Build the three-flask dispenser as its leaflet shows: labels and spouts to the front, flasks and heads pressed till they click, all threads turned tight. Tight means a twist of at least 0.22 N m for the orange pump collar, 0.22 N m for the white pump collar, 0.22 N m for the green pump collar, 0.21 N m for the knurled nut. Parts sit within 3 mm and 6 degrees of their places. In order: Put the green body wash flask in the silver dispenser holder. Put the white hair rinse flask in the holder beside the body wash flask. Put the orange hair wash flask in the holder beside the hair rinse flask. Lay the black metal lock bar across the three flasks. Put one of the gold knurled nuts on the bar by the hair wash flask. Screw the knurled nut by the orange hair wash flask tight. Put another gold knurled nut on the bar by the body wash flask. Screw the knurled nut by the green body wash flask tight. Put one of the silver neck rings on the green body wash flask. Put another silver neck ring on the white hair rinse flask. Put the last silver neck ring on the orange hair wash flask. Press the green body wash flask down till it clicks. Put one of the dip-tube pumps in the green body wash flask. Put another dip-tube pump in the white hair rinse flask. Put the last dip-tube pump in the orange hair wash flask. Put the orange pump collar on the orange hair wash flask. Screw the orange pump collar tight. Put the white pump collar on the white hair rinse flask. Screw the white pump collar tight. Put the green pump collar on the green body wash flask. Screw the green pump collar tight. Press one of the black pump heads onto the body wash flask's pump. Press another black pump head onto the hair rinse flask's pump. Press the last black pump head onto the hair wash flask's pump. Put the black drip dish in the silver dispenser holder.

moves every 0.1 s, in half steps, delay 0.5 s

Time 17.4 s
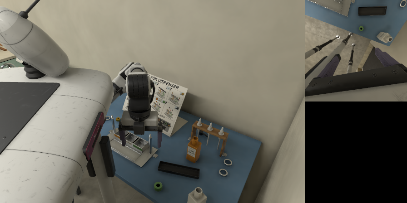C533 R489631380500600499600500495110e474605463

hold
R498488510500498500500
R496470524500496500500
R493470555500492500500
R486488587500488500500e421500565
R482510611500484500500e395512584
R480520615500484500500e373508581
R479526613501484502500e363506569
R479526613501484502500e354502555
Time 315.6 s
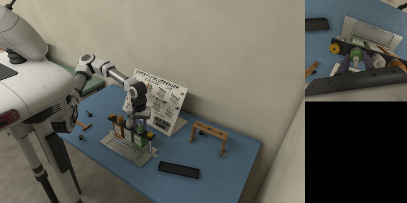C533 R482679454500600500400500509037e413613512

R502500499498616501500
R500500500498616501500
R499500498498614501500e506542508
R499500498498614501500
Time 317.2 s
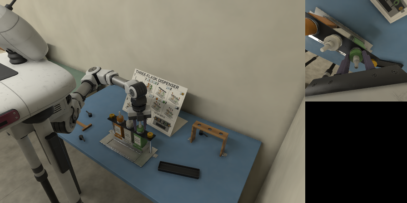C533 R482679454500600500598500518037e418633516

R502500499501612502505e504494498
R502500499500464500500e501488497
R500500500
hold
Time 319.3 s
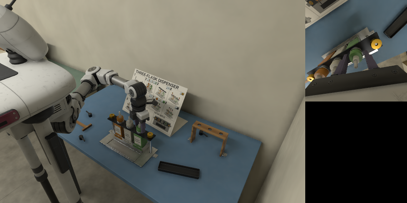C533 R482679454500600500558500419047e417633516

hold
R500500500500500500495
hold
R500500500500500500495
hold
R500500500500500500495
R500500500500500500495
R500500500500500500495
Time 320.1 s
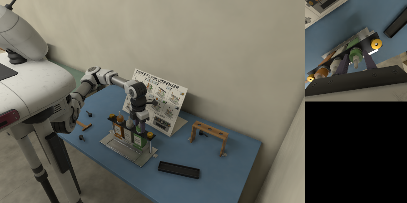C533 R482679454500600500558500419042e417633516

hold
R500500500500500500495
hold
R500500500500500500504
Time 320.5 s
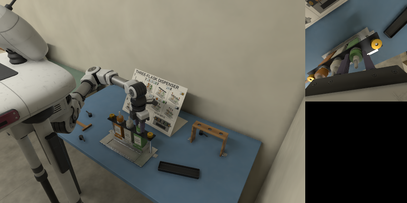C533 R482679455500600500558500419037e417633516

hold
hold
R502502499500500500490
R502502499500500500511
hold
hold
R500502500
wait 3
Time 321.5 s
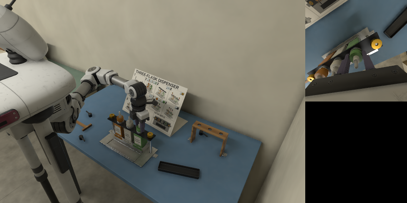C533 R482679455500600500558500419036e417633516

R500474500
R501446502500496500500e493450494
R504428509502474499500e483418490
R506426519502450499495e477420488
R515440537503434497500e474440490
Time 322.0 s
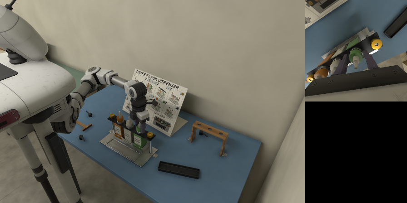C533 R482679454500600500558500419047e417633516

R520462555503428497500e473458493
R525486566504428498500
R525504570504428498500
R526518572505428498500
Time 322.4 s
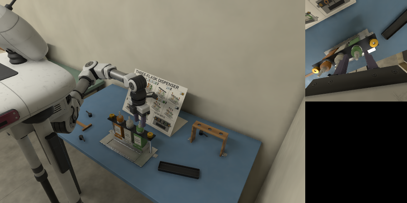C533 R482671455501600500563500423047e416624515

R525524570505428498500
R523536562504428500500
R519548553504430500500
R513568538504444500500
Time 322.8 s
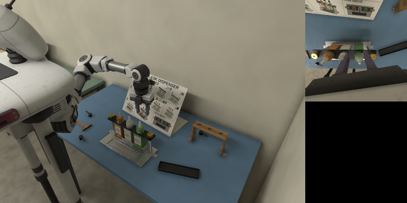C533 R486662467501600503594500467042e411615513

R506584524504462498500
R501582508502482499500
R501564502
R500534500
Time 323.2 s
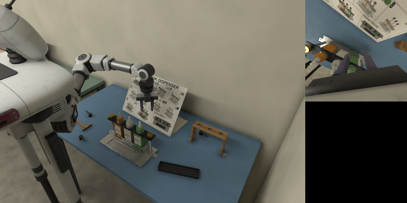C533 R491668480499600506598500518042e409613512

hold
hold
hold
R500500500
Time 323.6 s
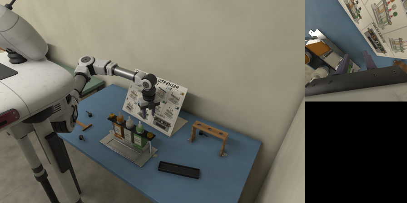C533 R492684485497600507591500541042e411617514

hold
B500498500
B499493500
B498487500
B498482500
B497477500
B497473500
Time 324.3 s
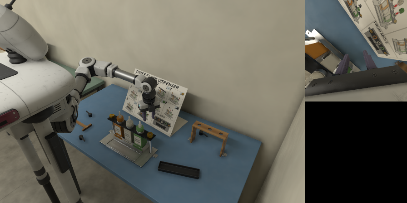C533 R492686485497600507592500540042e411619514

B496469500
B496465500
B495462500
B495459500
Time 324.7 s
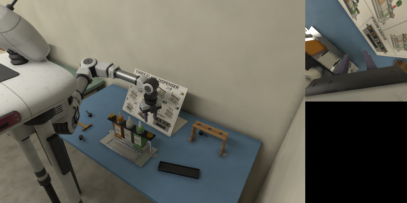C533 R495686482497600507592500540042e414619511

B495457500
B494455500
B494454500
B494454499
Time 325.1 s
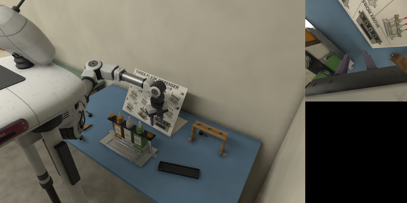C533 R504686473497600507592500540042e423619503

B495454499
B494455500
B495457500
B495459500
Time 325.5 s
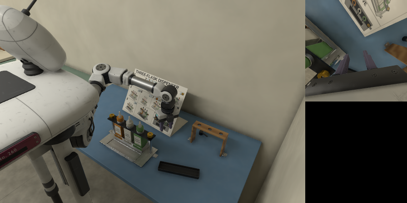C533 R517686461497600507592500540042e436619491

R500500500 B495461500
B495464500
B496468500
B497473500
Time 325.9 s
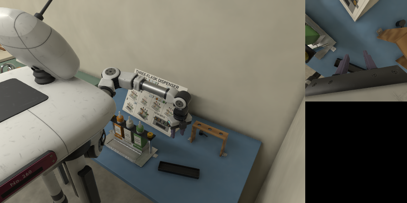C533 R530686450497600507592500540042e450619478

B497477500
B498482500
B498487500
B499492500
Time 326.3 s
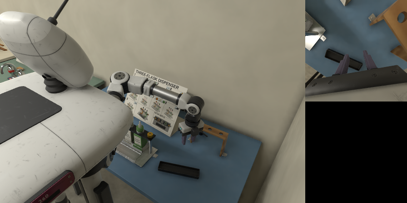C533 R543686437497600507592500540042e462619466

hold
hold
hold
hold
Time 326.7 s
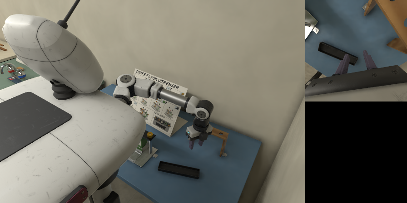C533 R550686430497600507592500540042e469619460

hold
R503482507500486500500
R506464517503468501500
R511458539503442503500
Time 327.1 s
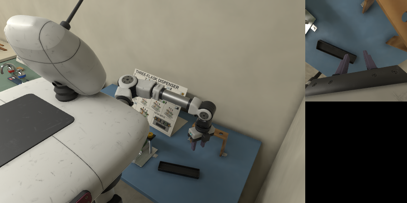C533 R552686429497600507592500540042e471619458

R516466556503420503500
R522476569503408503500
R524484573503406503500
R523488575504406505500
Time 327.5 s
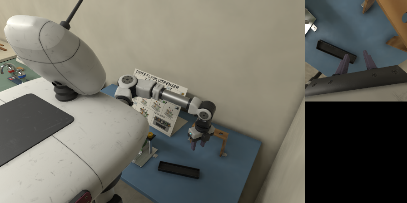C533 R552686429497600507591500541042e471618458

R525492574502406505500
R525492574502406504500
R527492574502406504500
R527492574500408504500
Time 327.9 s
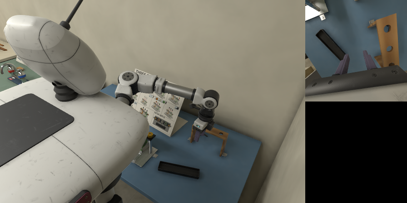C533 R555678439492599506558500582042e473613456

R528492571500408504500
R528496573500406504500
R528500571499406503500
R527516569497406503500
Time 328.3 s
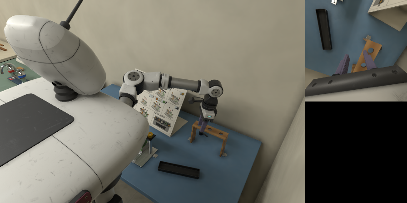C533 R559676453486599500503500600042e478612455

R525534561498412501500
R518566540498436501500
R509590520500464500500
R502606505
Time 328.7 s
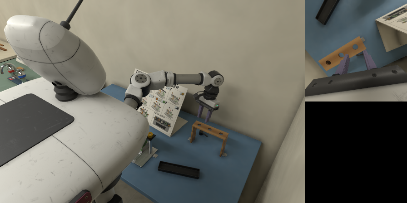C533 R564675468486598490441500581042e486615453

R501606502
R500588500
R502562499
R500530500
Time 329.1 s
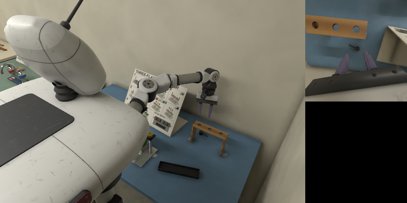C533 R569681482495598480403500526042e492622453

R500510500
hold
hold
hold
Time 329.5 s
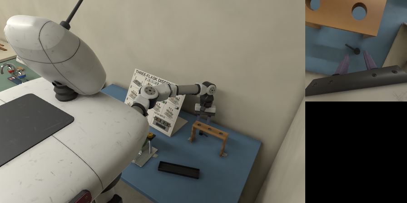C533 R570702483496598479402500520042e493632455

hold
hold
R498498501
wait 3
R500516500
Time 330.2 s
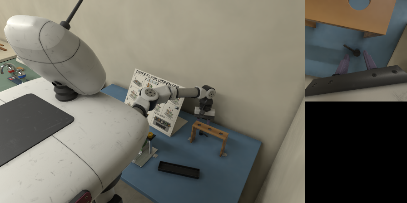C533 R570706483496598480402500520042e493634455

R498532501
R498540501
R500534500
R500520500
hold
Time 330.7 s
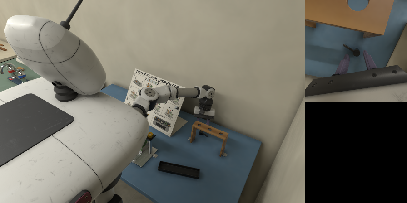C533 R570705483496598480402500520042e493634455

R500502500
hold
hold
hold
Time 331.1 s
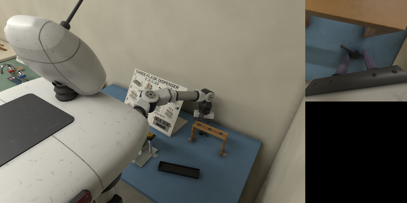C533 R569712483496598480402500520042e493637455

R500500500500500500460
R500500500500500500460
R500500500500500500460
hold
R500500500500500500463
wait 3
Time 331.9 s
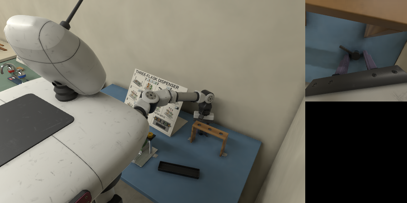C533 R569713483496598480402500520042e493638455

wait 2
R500472500
R500442500
R500410500
R500392500
R498382501
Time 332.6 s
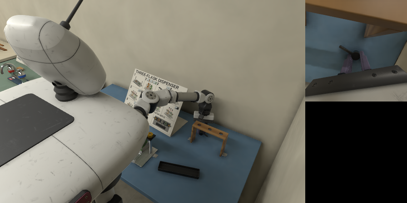C533 R569713483496598480402500520023e493638455

R493384499500504500500
R473396493500518500500
R446412483498532501500
R419438475499540503500
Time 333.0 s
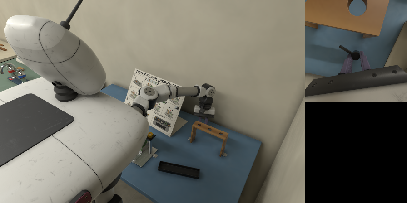C533 R569703483496598480402500520023e492633455

R404458471498540501500
R394474469498540501500e395454506
R391480468498540501500e396464503
R392482465498542501500e395490506
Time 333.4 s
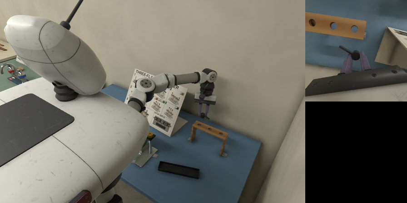C533 R566678482495598481404500528023e489621454

R392482465498542501500e394502504
R393484467498542501500
R393482467498542501500
R393482467498540501500
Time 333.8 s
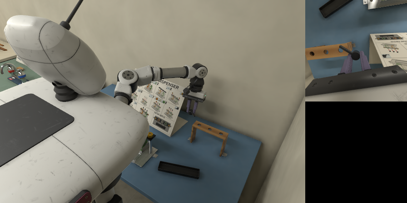C533 R547669475489598483416500554023e471611456

R393482467498540501500
R393482467496542502500
R393482467496542502500
R393484467498540501500
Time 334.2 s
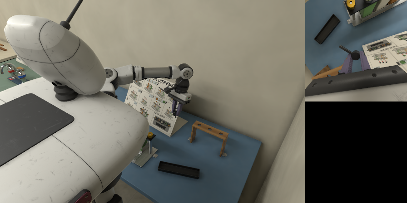C533 R525666468485598487435500576023e449608455

R398488467498538501500
R418502473498530501500
R443514482498518501500
R470514492
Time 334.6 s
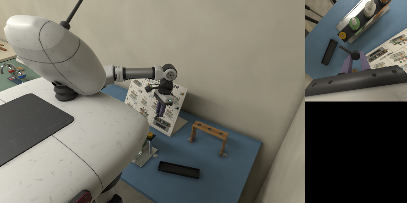C533 R503662461481598492460500592023e429606449

R489506496500502500500
hold
hold
R498510501
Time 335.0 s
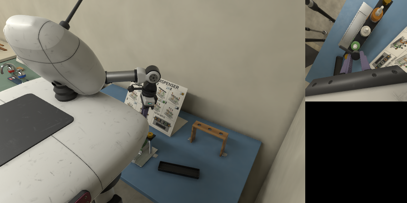C533 R485660455480598496482500598023e410607440

R498520501500498500500
R497526499
R500524500500498500500
R500526500
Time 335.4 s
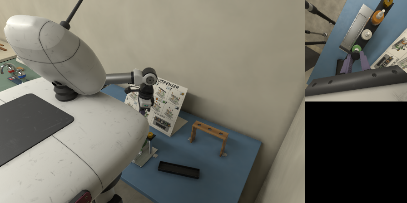C533 R482662454480598497484500599023e406609438

R500528500
R500524500
hold
R500516500
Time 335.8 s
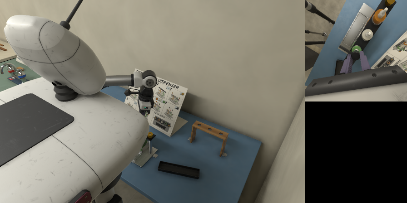C533 R482665454480598497483500599023e406610439

hold
hold
R500512500
R500510500
R500506500
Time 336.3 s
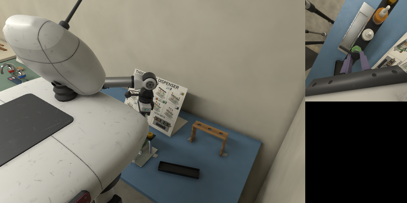C533 R482667454479598497483499598023e406611439

R500502500500500500510
hold
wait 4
R500474500
R497448503
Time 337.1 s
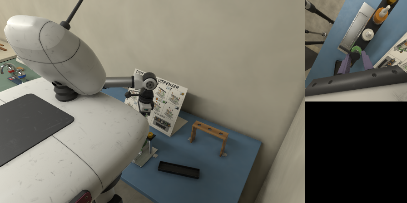C533 R482668454479598497482500598033e406611439

R487440519499504498500
R474452540499506498500
R457486565500510496500
R447518583500512496500
R440540591500514496500e467530486
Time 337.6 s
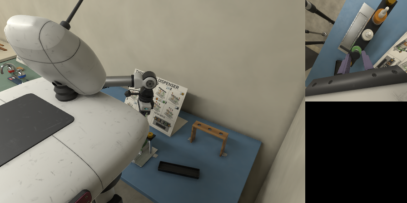C533 R482664454479598497483500598033e406610439

R439544589500514496509e471514480
R436546586502514495500e472518482
R433546585501514493500
R431546586501514493500
